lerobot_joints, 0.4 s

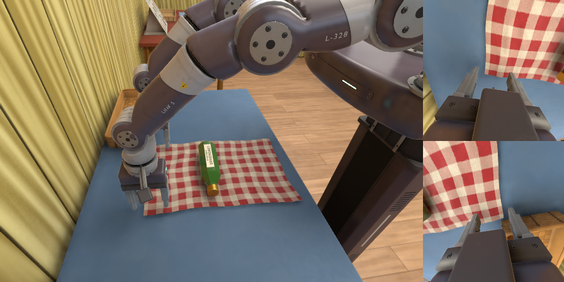R joints -8 87 9 38 0 46 -83, 594 -118 34, 1 0 -100, 100 0 1, 64. L joints -8 86 6 43 0 44 -82, 590 112 38, 0 0 -100, -100 0 0, 65. Torso joints 838. Base. Camera 491 468 509, -11 -77 -63, -99 12 3
{"right_j1.pos": -7.5, "right_j2.pos": 87.0, "right_j3.pos": 8.6, "right_j4.pos": 37.8, "right_j5.pos": 0.1, "right_j6.pos": 45.9, "right_j7.pos": -82.7, "right_grip.pos": 68, "left_j1.pos": -8.3, "left_j2.pos": 86.3, "left_j3.pos": 5.6, "left_j4.pos": 43.2, "left_j5.pos": 0.1, "left_j6.pos": 44.4, "left_j7.pos": -81.7, "left_grip.pos": 70, "t1.pos": 837.9, "forward.pos": 0.0, "left.pos": 0.0, "turn_left.pos": 0.0}

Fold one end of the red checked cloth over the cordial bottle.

{"right_j1.pos": -7.2, "right_j2.pos": 89.8, "right_j3.pos": 6.9, "right_j4.pos": 35.4, "right_j5.pos": 0.1, "right_j6.pos": 47.8, "right_j7.pos": -83.1, "right_grip.pos": 24, "left_j1.pos": -8.2, "left_j2.pos": 89.1, "left_j3.pos": 4.1, "left_j4.pos": 40.5, "left_j5.pos": 0.3, "left_j6.pos": 46.4, "left_j7.pos": -81.9, "left_grip.pos": 28, "t1.pos": 837.9, "forward.pos": 0.0, "left.pos": 0.0, "turn_left.pos": 0.0}
